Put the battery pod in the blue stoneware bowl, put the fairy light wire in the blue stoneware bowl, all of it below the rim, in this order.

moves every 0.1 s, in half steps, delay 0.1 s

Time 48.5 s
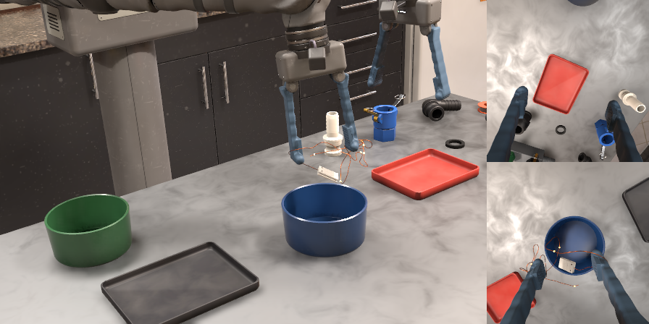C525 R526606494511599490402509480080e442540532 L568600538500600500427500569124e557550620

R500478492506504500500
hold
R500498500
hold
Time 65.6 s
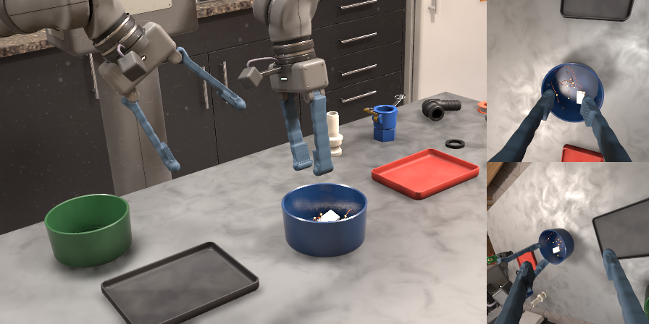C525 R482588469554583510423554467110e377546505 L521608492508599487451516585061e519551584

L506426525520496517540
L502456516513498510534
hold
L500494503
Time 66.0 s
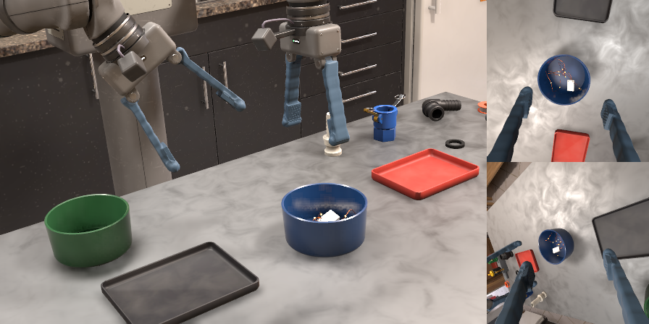C525 R482588469554583510423554467110e377546505 L522599495501600495448505586110e514543581

hold
hold
hold
hold
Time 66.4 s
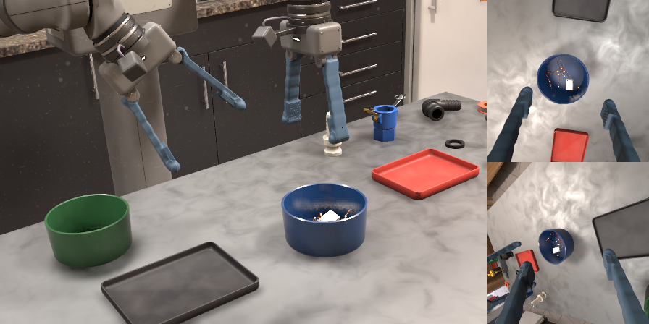C525 R482588469554583510423554467110e377546505 L522599495501600496448504586110e513543580

hold
hold
hold
hold
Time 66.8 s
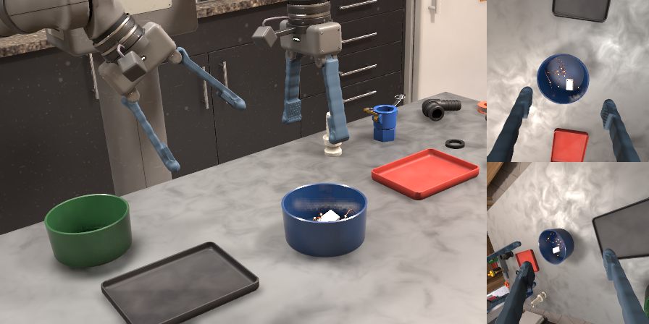C525 R482588469554583510423554467110e377546505 L522599495501600496448504586110e513543580

hold
hold
hold
hold
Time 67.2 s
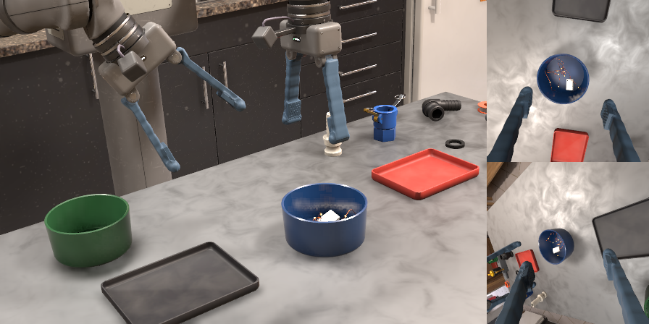C525 R482588469554583510423554467110e377546505 L522599495501600496448504586110e513543580

done
